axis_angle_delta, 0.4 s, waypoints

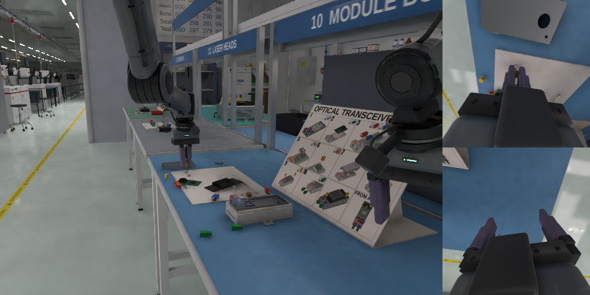R 258 -260 146, 26 -3 -97, 3 -100 4, 94. L 374 574 38, 0 0 -100, 95 -30 0, 10. Base. Camera -209 -427 341, 58 78 -21, 80 -60 0

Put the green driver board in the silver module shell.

right position: 0.0 0.0 0.0
left position: -0.1 -0.2 -0.2; gripper: 0.0
base: 0.0 0.0 0.0
